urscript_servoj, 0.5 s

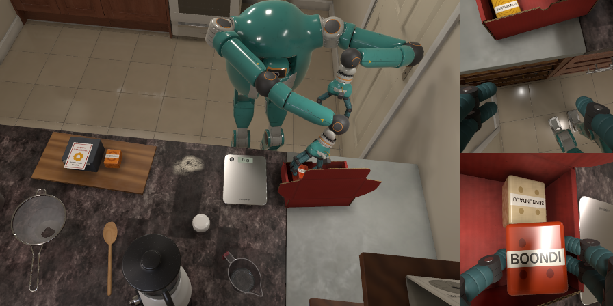R joints 110 -2 -78 32 62 -99 140, 600 42 75, 35 -47 -81, -3 -87 49, 51, tips 0 -35 145, 12 34 147, -12 34 147. L joints 83 79 -43 137 90 -87 147, 394 181 159, 38 -15 -91, -38 -92 -1, 84, tips 0 51 145, 12 -50 146, -12 -50 147. Torso joints 467. Base. Camera 1264 -343 1317, -52 8 -85, 9 100 4
servoj([1.9153, -0.0292, -1.3591, 0.5608, 1.0756, -1.7299, 2.4413]) # right
rq_move(152) # right
set_thumb([0.000, -0.035, 0.145]) # right
set_index([0.012, 0.034, 0.147]) # right
set_middle([-0.012, 0.034, 0.147]) # right
servoj([1.4560, 1.3770, -0.7538, 2.3908, 1.5652, -1.5246, 2.5595]) # left
rq_move(86) # left
set_thumb([0.000, 0.051, 0.145]) # left
set_index([0.012, -0.050, 0.146]) # left
set_middle([-0.012, -0.050, 0.147]) # left
set_torso([0.467])
set_base([0.000, 0.000, 0.0000])

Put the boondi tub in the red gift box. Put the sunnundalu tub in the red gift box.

servoj([1.8560, -0.0598, -1.3736, 0.5337, 1.0399, -1.6829, 2.4589]) # right
rq_move(153) # right
set_thumb([0.000, -0.036, 0.145]) # right
set_index([0.012, 0.035, 0.147]) # right
set_middle([-0.012, 0.035, 0.147]) # right
servoj([1.4551, 1.3770, -0.7541, 2.3904, 1.5645, -1.5238, 2.5587]) # left
rq_move(84) # left
